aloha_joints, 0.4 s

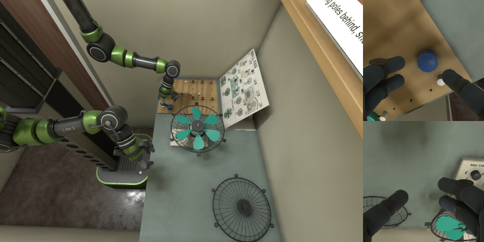R joints -10 -27 125 -40 -79 -83, 374 -240 224, 34 7 -94, -21 98 -1, 34, tips 0 -26 146, 12 25 146, -12 25 147. L joints -6 0 82 26 -101 54, 422 155 81, 9 10 -99, -67 -73 -13, 42, tips 0 30 146, 12 -29 147, -12 -29 146. Torso joints 834. Base. Camera 508 -451 877, -1 51 -86, 100 3 0
[-0.097, -0.002, 1.423, 0.453, -1.763, 0.939, 0.34, 0.000, 0.030, 0.146, 0.012, -0.029, 0.147, -0.012, -0.029, 0.146, -0.174, -0.474, 2.181, -0.706, -1.386, -1.457, 0.27, 0.000, -0.026, 0.146, 0.012, 0.025, 0.146, -0.012, 0.025, 0.147, 0.834, 0.000, 0.000, 0.000]

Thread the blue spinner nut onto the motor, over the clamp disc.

[-0.084, -0.017, 1.418, 0.477, -1.720, 0.998, 0.34, 0.000, 0.030, 0.146, 0.012, -0.029, 0.147, -0.012, -0.029, 0.146, -0.174, -0.473, 2.181, -0.706, -1.386, -1.458, 0.27, 0.000, -0.027, 0.145, 0.012, 0.025, 0.147, -0.012, 0.025, 0.147, 0.834, 0.000, 0.000, 0.000]
